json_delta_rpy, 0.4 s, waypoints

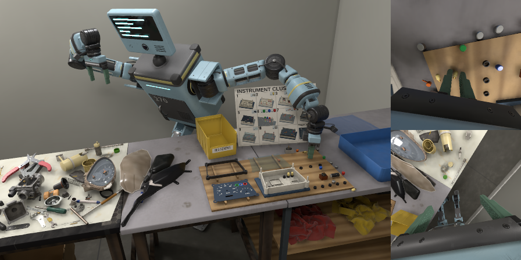R 393 -179 376, 0 0 -100, 0 -100 0, 110. L 14 766 26, 1 -3 -100, 93 36 0, 18. Base. Camera 1243 1065 792, -70 -55 -46, -59 81 -7

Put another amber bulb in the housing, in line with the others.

{"right": {"position": {"x": 0.0, "y": -0.3, "z": 0.0}}, "left": {"position": {"x": 0.2, "y": -0.2, "z": -6.7}, "rotation": {"roll": 0.0, "pitch": 0.0, "yaw": -0.1}}}
